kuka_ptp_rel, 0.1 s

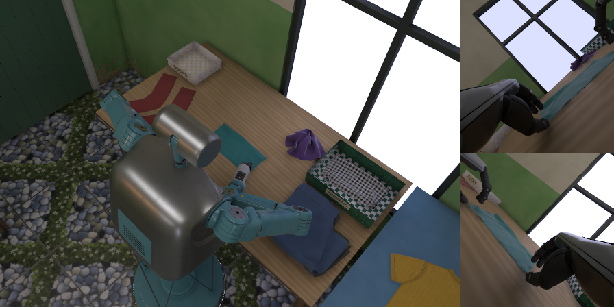R joints 71 27 -113 131 -26 -92 98, 424 -21 29, 53 17 -83, 79 25 56, 21, tips 15 29 124, 21 65 126, 4 65 125. L joints 59 69 -110 136 -54 -72 112, 428 227 28, 66 -10 -74, -74 11 -67, 21, tips 15 -29 125, 21 -65 125, 4 -65 125. Torso joints 223. Base. Camera -347 -609 1538, 43 38 -82, 69 -72 3

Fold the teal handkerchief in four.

R: PTP_REL {A1 1.22, A2 1.20, A3 0.34, A4 1.24, A5 1.64, A6 1.90, A7 -0.72}
R: GRIP(24.5)
R: SET_thumb({thumb_x -0.2, thumb_y -1.9, thumb_z 0.0})
R: SET_index({index_x 0.0, index_y 1.1, index_z 0.0})
R: SET_middle({middle_x 0.0, middle_y 1.2, middle_z 0.0})
L: PTP_REL {A1 0.68, A2 1.83, A3 0.03, A4 0.72, A5 0.07, A6 2.39, A7 0.48}
L: GRIP(20.9)
